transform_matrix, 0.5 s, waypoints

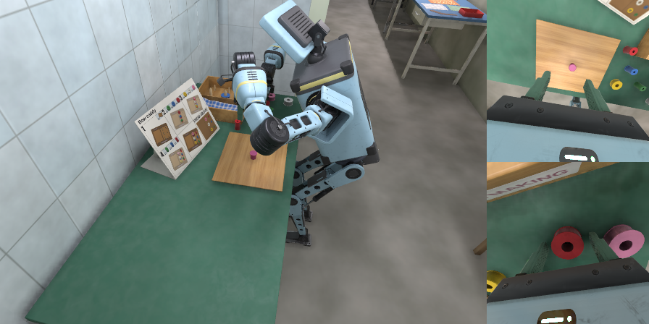R 353 -241 23, -1 2 -100, -1 -100 -2, 79. L 382 286 283, 0 1 -100, 1 -100 -1, 65. Base. Camera 182 1233 912, 14 -72 -68, -97 -22 3
right matrix: 1.000 -0.008 -0.015 0.353 -0.008 -1.000 0.016 -0.241 -0.015 -0.016 -1.000 0.023; gripper: 0.079
left matrix: 1.000 0.011 0.005 0.382 0.011 -1.000 0.007 0.286 0.005 -0.007 -1.000 0.283; gripper: 0.065
base: 0.000 0.000 0.000

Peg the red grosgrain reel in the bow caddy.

right matrix: 1.000 -0.008 -0.014 0.352 -0.008 -1.000 0.016 -0.241 -0.014 -0.016 -1.000 0.016
